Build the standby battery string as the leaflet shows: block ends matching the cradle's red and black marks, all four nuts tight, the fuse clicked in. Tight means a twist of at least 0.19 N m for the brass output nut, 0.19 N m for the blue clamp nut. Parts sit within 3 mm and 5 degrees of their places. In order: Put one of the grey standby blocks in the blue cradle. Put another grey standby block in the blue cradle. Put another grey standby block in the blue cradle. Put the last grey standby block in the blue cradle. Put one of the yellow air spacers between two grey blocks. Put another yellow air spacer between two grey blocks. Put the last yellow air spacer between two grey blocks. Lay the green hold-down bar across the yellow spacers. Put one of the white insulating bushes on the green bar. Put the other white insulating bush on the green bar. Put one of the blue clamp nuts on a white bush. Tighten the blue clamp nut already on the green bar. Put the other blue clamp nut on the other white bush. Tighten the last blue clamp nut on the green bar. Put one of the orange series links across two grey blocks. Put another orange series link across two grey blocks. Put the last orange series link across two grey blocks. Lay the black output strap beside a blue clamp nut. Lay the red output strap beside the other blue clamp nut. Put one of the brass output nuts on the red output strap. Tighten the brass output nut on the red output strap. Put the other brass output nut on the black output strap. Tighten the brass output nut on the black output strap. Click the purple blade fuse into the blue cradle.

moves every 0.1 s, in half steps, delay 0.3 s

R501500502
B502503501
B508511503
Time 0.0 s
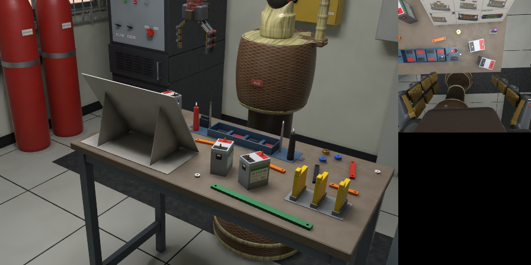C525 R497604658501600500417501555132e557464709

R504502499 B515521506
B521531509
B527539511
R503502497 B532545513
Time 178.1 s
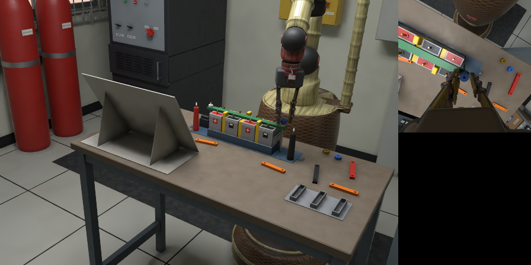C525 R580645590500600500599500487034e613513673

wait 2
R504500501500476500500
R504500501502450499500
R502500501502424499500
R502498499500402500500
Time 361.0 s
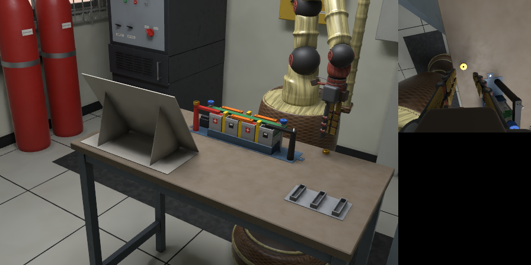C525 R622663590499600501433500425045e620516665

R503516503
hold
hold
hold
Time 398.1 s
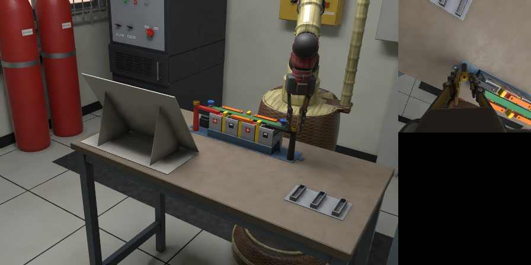C525 R586647577500600500403500525022e612514663

R505500503498604501500
R505500503498602501500
R505500503500600500500
R505500503500590500500
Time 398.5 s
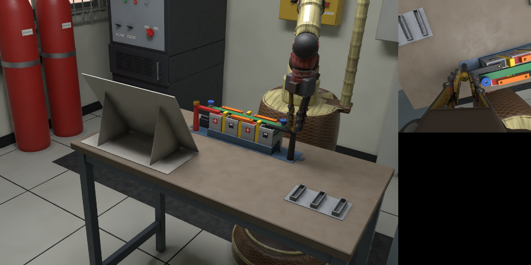C525 R586647577500600500448500585022e612514663

R505500503498576501500
R503500503498556501500
R501500504500540500500
R501500504500524500500
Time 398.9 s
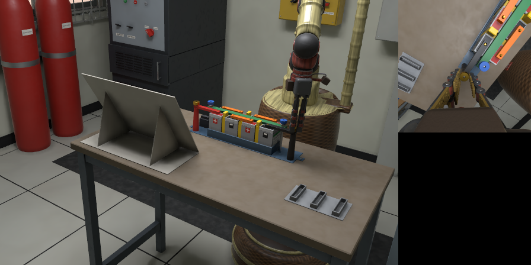C525 R587647577500600501513499599022e612515663

hold
hold
R502500501500500500500
hold
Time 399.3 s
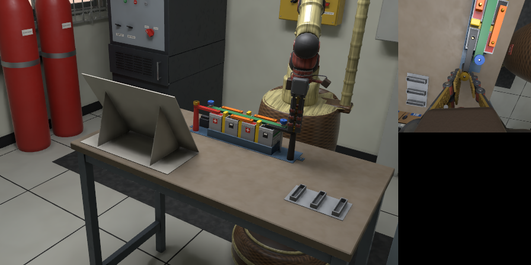C525 R587647577500600500535500594022e612515663

hold
hold
R501500504500500500513
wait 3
R502500501
hold
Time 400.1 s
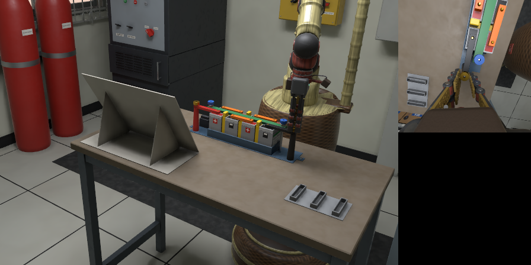C525 R587647577500600500535500594024e612515663

hold
hold
R503486503
R499468504501500502494
R483448513
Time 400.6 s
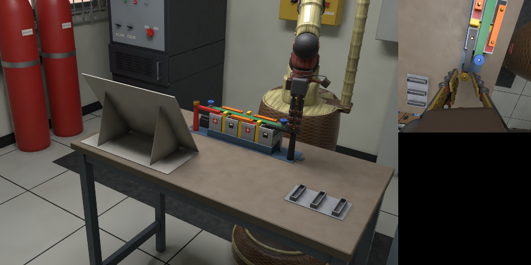C525 R587647577500600500535500594035e612515663

R461438523500502500500
R429456536500506500500
R401484548501508502500
R390504553502510501500
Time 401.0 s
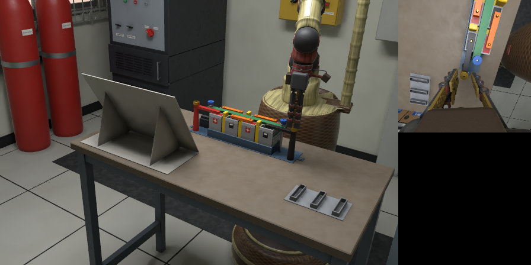C525 R584639579499600500535501594035e613512670

R388510553502510501500
R388512553501512502500
R389510555501514502500
R390510555501514504500
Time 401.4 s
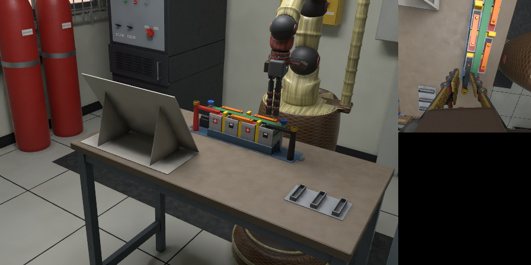C525 R563636589501600499541500591029e609512672

R390512553501514504500
R390512553503514503500
R389512555502516501500
R388512553501516502500
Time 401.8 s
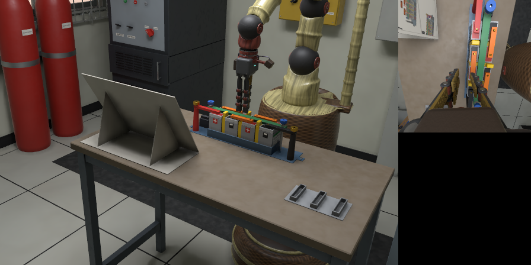C525 R538638600501600499550501587029e601513670

R388510553501516504500
R390510555501516504500
R390512555501516504500
R388512553501514504500
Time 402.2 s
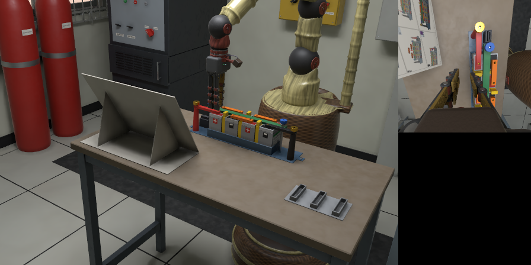C525 R513640612501600499560500580029e588517668

R388512553502514501500
R388512553502514501500
R388512553501514504500
R390512553501512504500
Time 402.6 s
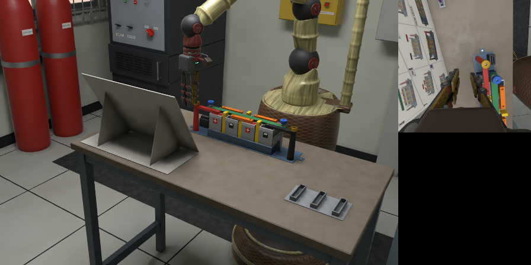C525 R489643623500600499568500573029e573522667

R390512555501510502500
R388514553501510502500
R389518551501508504500
R399532548
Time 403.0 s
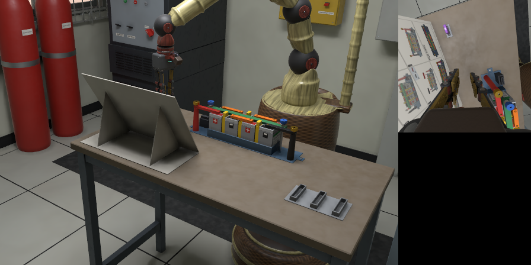C525 R464645635501600500575500566029e556531668

R410548543501502502500
R438562529
R469568515
R493552506
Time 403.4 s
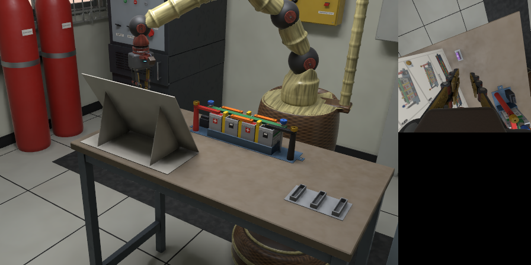C525 R441650646501600500578500563029e538545671

R502532501
hold
R504506499
hold
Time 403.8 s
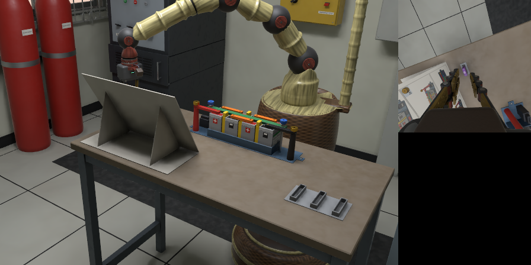C525 R434662649500600500578500562029e533551671

hold
hold
hold
hold
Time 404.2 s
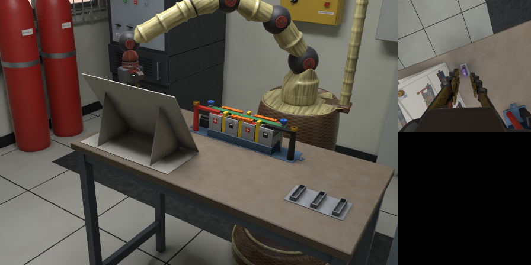C525 R434664649500600500578500562029e533552671

hold
R504496501
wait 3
R505502503500484500500
R505508503500466500500
R503522503500458500500
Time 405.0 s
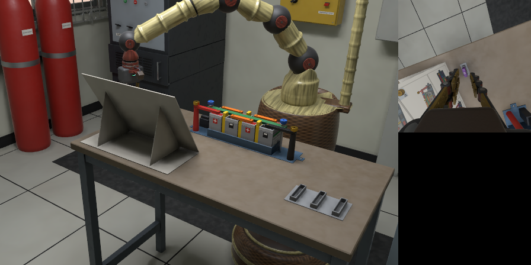C525 R434664649500600500578500562029e533551670

R502534501500460500471
R502536501500476500500
R504528501500492500500
R504512501
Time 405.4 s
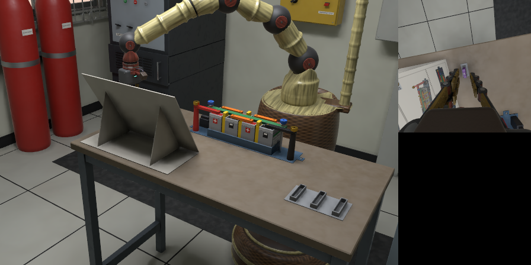C525 R434667649500600500561500579029e532553670

R504502501
hold
hold
hold
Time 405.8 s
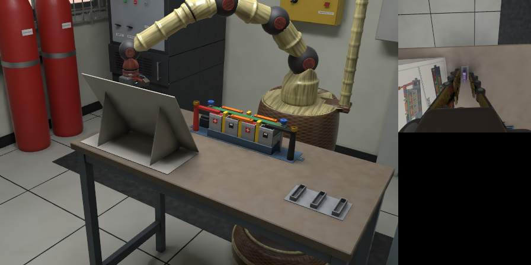C525 R434672649500600500555500583015e531555670

hold
hold
hold
hold
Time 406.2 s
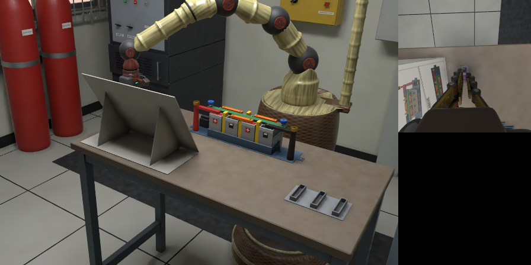C525 R434672649500600500555500583008e531555670

R502490501
R502480501
R504468501
R509458502500496500500
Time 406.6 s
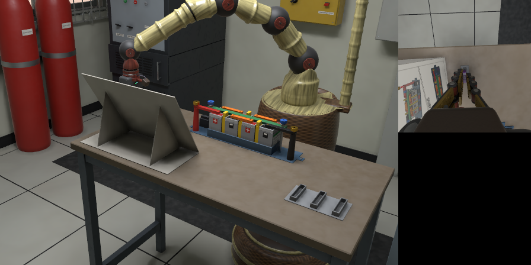C525 R434672649500600500555500583008e531555670

R528440503500482500500
R550428501500466500500
R572428499500440500500
R583442500502418499500
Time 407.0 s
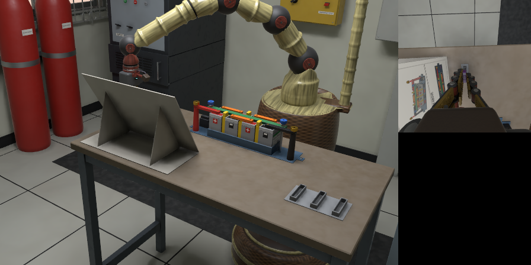C525 R435665649500600500553500585008e535549671

R581456501501408498500
R573466501501406496500
R566472501501404496500
R564472499501404498500
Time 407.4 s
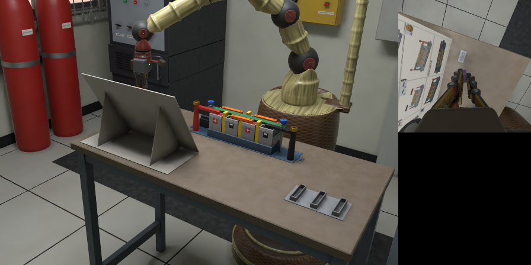C525 R450651648498600500506500600008e550534672

R562472500501404498500
R563474502501404498500
R561474502501404498500
R560474500502404499500
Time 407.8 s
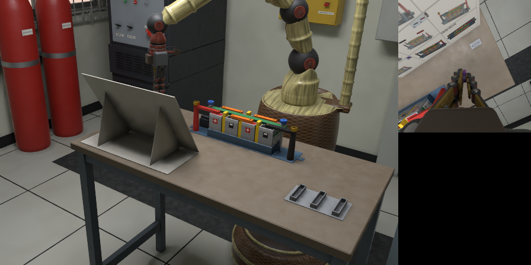C525 R464644648499600499439500579008e562526674

R562476500502406499500
R564478499501406498500
R566480501501404498500
R570484500501404498500
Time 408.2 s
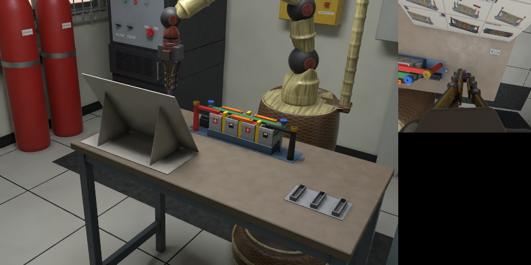C525 R477639647499600500402499519008e574520675

R581494499501404498500
R587508499501410498500
R585538500499434498500
R577566500499460498500
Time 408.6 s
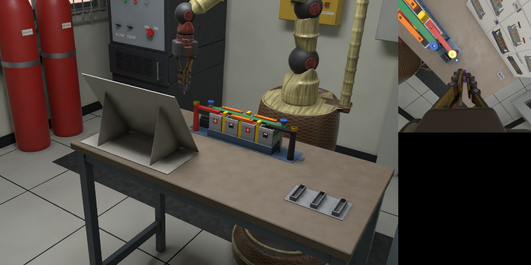C525 R491635647499600500414499449008e587515678

R552578500500482500500
R525572500
R510556499
R504538501
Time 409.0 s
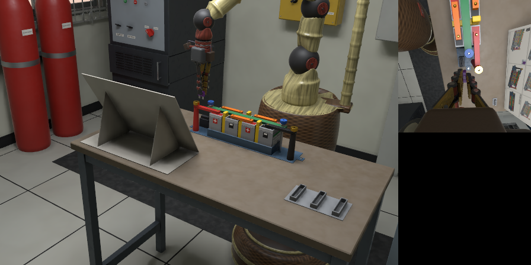C525 R508645646499600500443500418008e592515678

R505524503
R505516503
R503510503
R502506501
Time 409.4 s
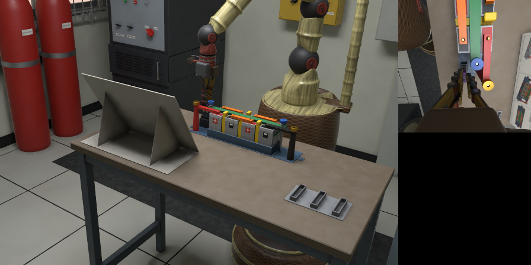C525 R510656646499600500443500418008e588518677

hold
R502500501
hold
hold
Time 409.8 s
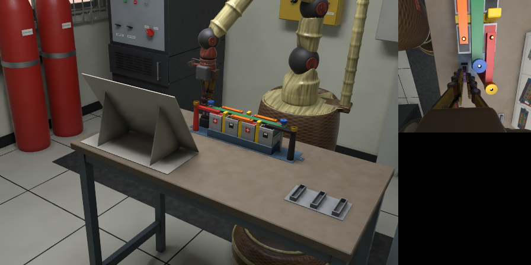C525 R510659646499600500443499418008e587518676

hold
R502502501499500498500
R502508501
R502512501
R502514501
R502516501
R502518501500500500500
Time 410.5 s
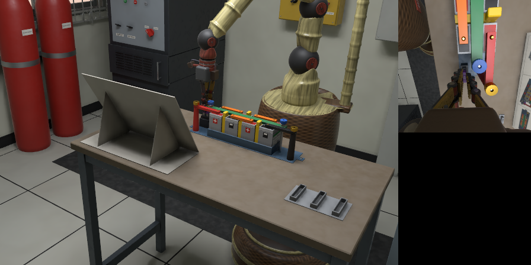C525 R510660646500600500443500418008e586519676

hold
R504510501
R504514501
hold
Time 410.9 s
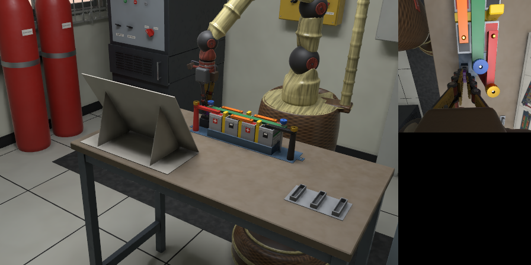C525 R510661646501600500443500418008e584519675

R504516501
hold
R504516499
R504514501
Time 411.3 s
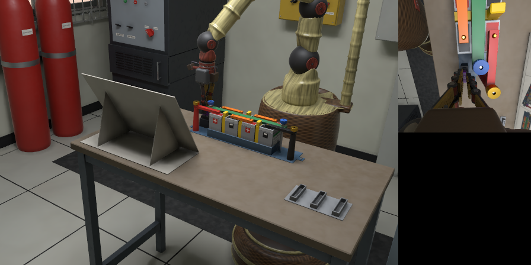C525 R510661646500600500443500418008e584519675

hold
hold
R502498501
R504496499
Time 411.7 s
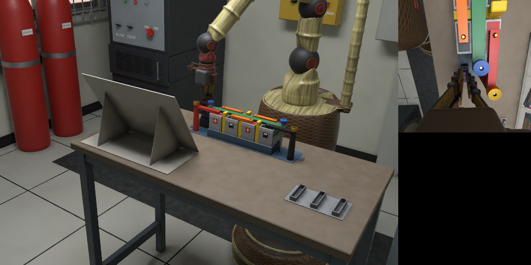C525 R510662646500600500443500418008e584520675

hold
hold
hold
R504498501500500500500
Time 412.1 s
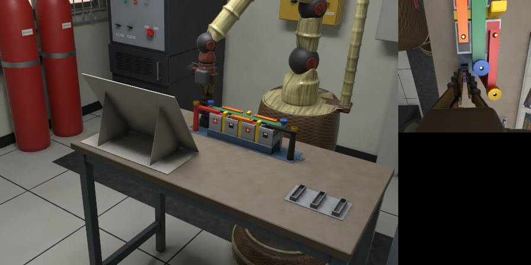C525 R510662646501600501443501418008e584520675

hold
hold
hold
R504500501
